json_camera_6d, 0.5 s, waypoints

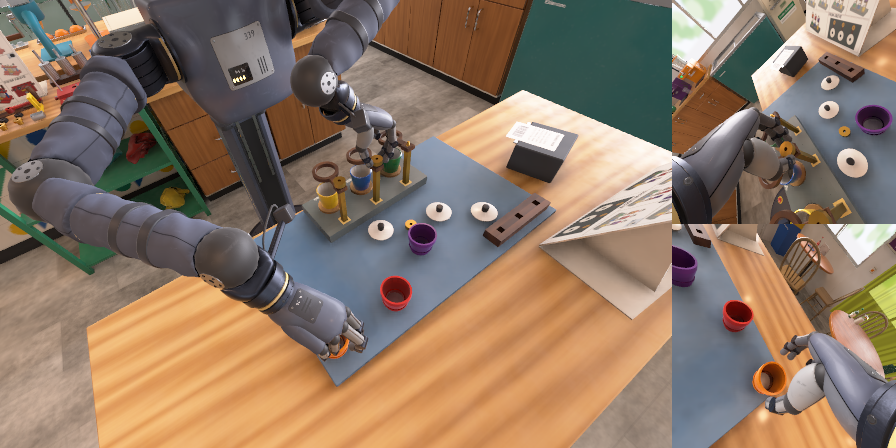R -10 174 500, 10 62 78, 92 23 -31, 71, tips 15 4 124, 24 90 126, 6 90 125, -10 41 66, -21 39 60. L 84 -137 643, 10 62 78, -86 45 -24, 18, tips 15 -31 124, 24 -65 125, 7 -64 125, -10 -40 60, -21 -40 54. Base. Camera 589, -10 -62 -78
{"right": {"position": [-0.010, 0.174, 0.500], "rotation": [0.372, -0.749, 0.548, 0.923, 0.234, -0.306], "gripper": 0.071, "thumb": [0.015, 0.004, 0.124], "index": [0.024, 0.090, 0.126], "middle": [0.006, 0.090, 0.125], "ring": [-0.010, 0.041, 0.066], "little": [-0.021, 0.039, 0.060]}, "left": {"position": [0.084, -0.137, 0.643], "rotation": [0.500, 0.645, -0.578, -0.859, 0.450, -0.242], "gripper": 0.018, "thumb": [0.015, -0.031, 0.124], "index": [0.024, -0.065, 0.125], "middle": [0.007, -0.064, 0.125], "ring": [-0.010, -0.040, 0.060], "little": [-0.021, -0.040, 0.054]}, "base": [0.000, 0.000, 0.000]}

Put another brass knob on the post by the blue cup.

{"right": {"position": [-0.010, 0.174, 0.500], "rotation": [0.372, -0.749, 0.548, 0.923, 0.234, -0.306], "gripper": 0.071, "thumb": [0.015, 0.004, 0.124], "index": [0.024, 0.090, 0.125], "middle": [0.006, 0.090, 0.125], "ring": [-0.010, 0.041, 0.065], "little": [-0.021, 0.039, 0.059]}, "left": {"position": [0.084, -0.138, 0.642], "rotation": [0.016, 0.782, -0.624, -0.995, 0.076, 0.070], "gripper": 0.003, "thumb": [0.017, -0.043, 0.120], "index": [0.023, -0.058, 0.123], "middle": [0.006, -0.058, 0.123], "ring": [-0.010, -0.042, 0.057], "little": [-0.021, -0.040, 0.052]}, "base": [0.000, 0.000, 0.000]}
